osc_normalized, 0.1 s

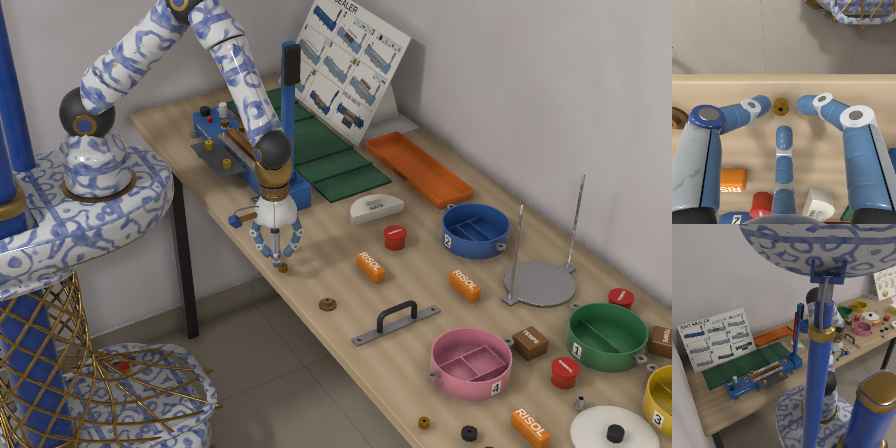R 311 -339 46, 0 0 -100, 50 87 0, 30, tips 0 -23 147, 20 11 146, -20 12 146. Base. Camera -400 -1761 1245, 42 70 -58, 86 -52 0

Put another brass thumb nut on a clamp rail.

[0.019, -0.004, -0.026, 0.000, 0.000, 0.000, 0.64, 0.000, 0.015, -0.006, -0.022, -0.008, -0.006, 0.015, -0.018, -0.006, 0.000, 0.000, 0.000]
